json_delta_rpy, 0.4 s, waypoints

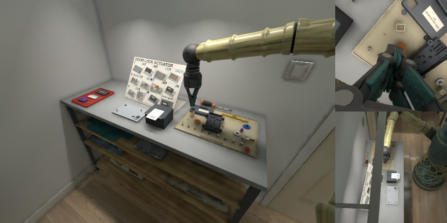R 735 -250 134, -5 -7 -100, -22 -97 8, 0. Base. Camera 138 -16 490, 82 -14 -55, -17 -98 0

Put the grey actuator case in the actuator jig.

{"arm": {"position": {"x": -8.7, "y": -13.9, "z": -8.1}, "rotation": {"roll": -0.1, "pitch": -1.5, "yaw": -2.5}, "grip": 0.36}}
